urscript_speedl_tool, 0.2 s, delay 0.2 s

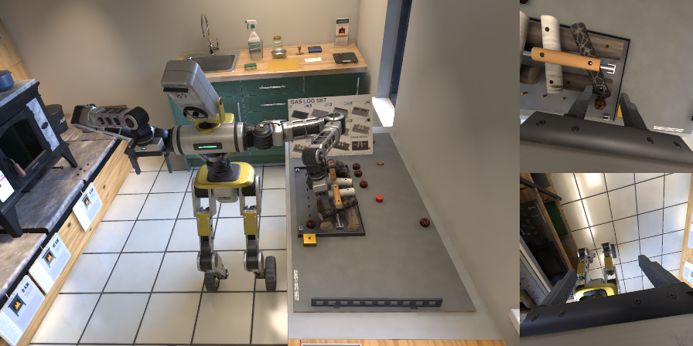R -445 697 1001, 0 100 0, -100 0 5, 110. L 174 887 986, 26 97 -4, -10 -2 -99, 50. Base. Camera 1037, -5 60 80, 100 9 0

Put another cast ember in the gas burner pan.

speedl(in_tool([0.000, 0.000, 0.000, 0.00, 0.00, 0.00]), a=5) # right
rq_move(0) # right
speedl(in_tool([0.269, -0.031, 0.088, -0.05, 0.25, 0.18]), a=5) # left
rq_move(133) # left
set_base([0.000, 0.000, 0.00])
